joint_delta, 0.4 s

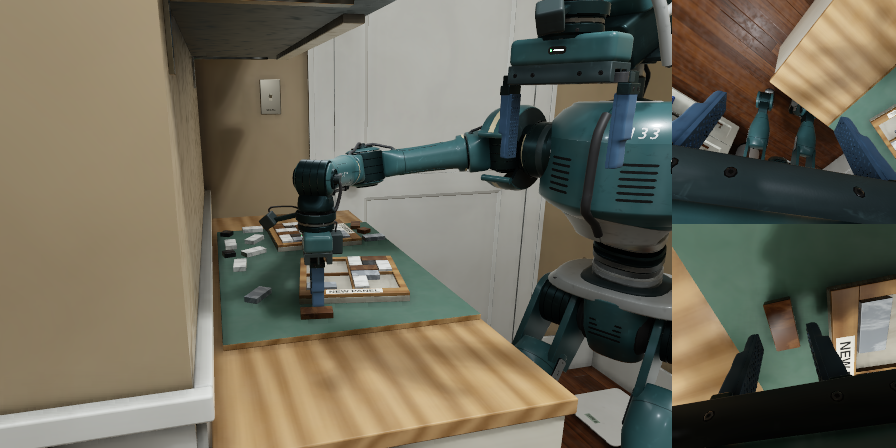R joints 77 47 -75 84 -99 95 -111, 527 -291 55, 0 0 -100, -56 -83 0, 45. L joints 133 18 -111 72 -50 98 -131, 480 96 335, 0 0 -100, 0 -100 0, 110. Torso joints 352. Base. Camera 1024 361 398, -62 -74 -25, -77 64 -1

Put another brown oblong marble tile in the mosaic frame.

R490498496495494487498500 B500500500
